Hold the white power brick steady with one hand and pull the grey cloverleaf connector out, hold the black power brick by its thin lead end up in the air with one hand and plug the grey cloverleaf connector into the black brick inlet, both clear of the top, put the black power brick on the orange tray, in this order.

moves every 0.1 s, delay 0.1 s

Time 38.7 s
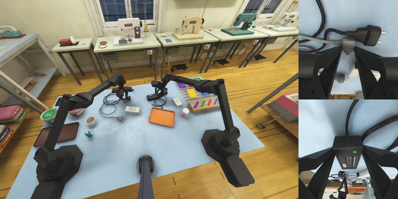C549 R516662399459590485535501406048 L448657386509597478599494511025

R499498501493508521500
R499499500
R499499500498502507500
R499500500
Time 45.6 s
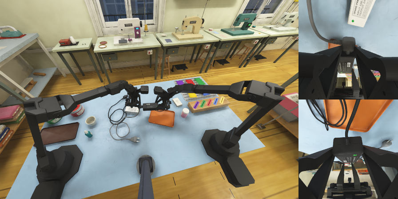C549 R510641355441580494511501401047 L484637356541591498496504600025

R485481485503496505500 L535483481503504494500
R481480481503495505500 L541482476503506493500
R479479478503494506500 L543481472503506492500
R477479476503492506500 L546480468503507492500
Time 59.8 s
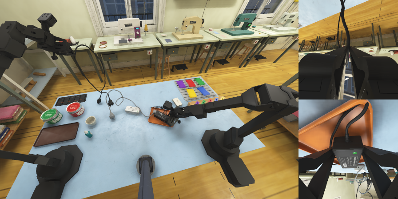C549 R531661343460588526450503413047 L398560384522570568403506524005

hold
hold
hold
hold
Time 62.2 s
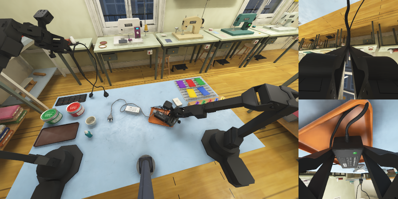C549 R531661343460588526450503413047 L397557384521569569403506524005

hold
hold
hold
hold
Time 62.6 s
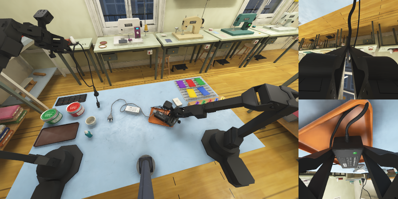C549 R531661343460588526450503413047 L397557384521569569403506524005

hold
hold
hold
hold
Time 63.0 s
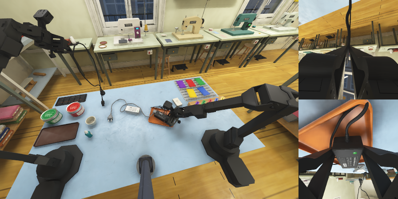C549 R531661343460588526450503413047 L397557384521569569403506524005

hold
hold
hold
hold
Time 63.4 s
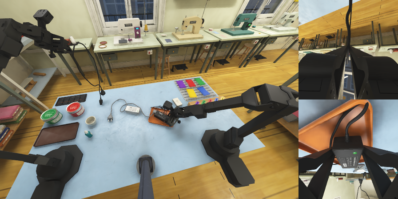C549 R531661343460588526450503413047 L397557384521569569403506524005

hold
hold
L507486501505502498500
L516489508506505497500
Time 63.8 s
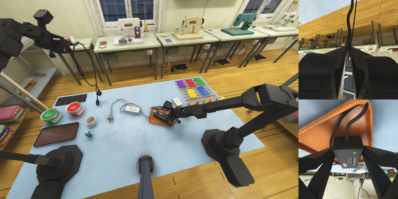C549 R531661343460588526450503413047 L397557384521569569403506524005

L530487516509508496500
L542486521511510495500
L549481522513512494500
L551479523514512494500
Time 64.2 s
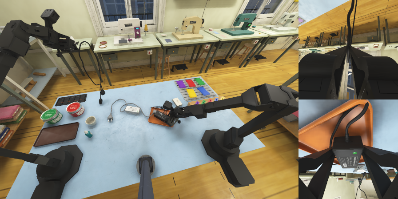C549 R531661343459588526450503413047 L406557389529564571405508531005

L551479523515512494500
L550480523515511494500
L550481522514511493500
L549482522513510493500
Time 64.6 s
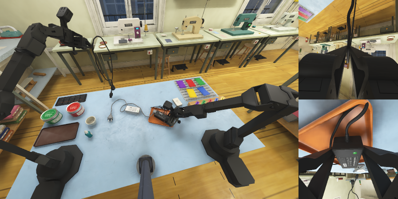C549 R531661343459588526450503413047 L422554397541553574411508544005

L548485522513509493500
L548487522513509493500
L549489521512509493500
L548491521511509493500
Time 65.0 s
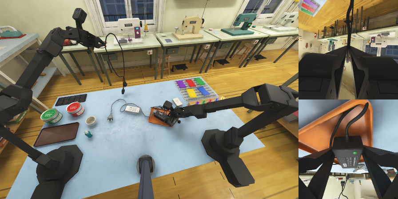C549 R531661343459588526450503413047 L437554405552542574416508554005

L546495519509508494500
L543500517507508496500
L538507512504508498500
L533513508502509500500
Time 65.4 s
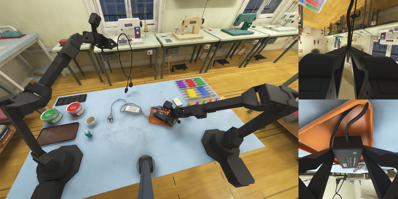C549 R531661343459588526450503413047 L451557412560536571422508562005

L524517504499507501500
L516517500498505502500
L509508498499503501500
hold
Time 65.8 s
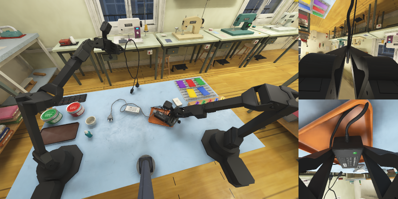C549 R531661343459588526450503413047 L459566414564539566426508567005

hold
hold
hold
hold
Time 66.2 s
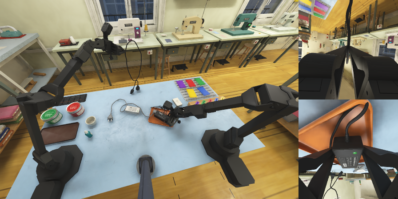C549 R531661343459588526450503413047 L459567414564540565427508568005

hold
hold
hold
hold
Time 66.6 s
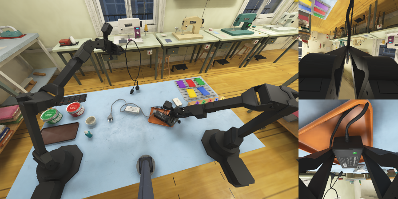C549 R531661343459588526450503413047 L460567414564540565427508568005

hold
hold
hold
L501491497502501499500
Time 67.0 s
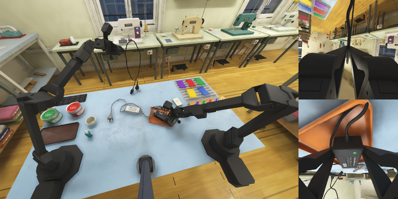C549 R531661343459588526450503413047 L460567414564540565427508568005

L499481497506503495500
L497472499511505491500
L497478504513507488500
L496483505513508486500
L496477492510508489500
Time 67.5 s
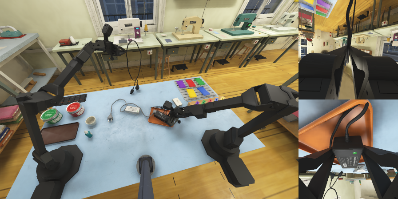C549 R531661343459588526450503413047 L461568416570533563431507572005

L497468476506508493500
L499464459501507499500
L501465448498507505500
L501474444495506510500
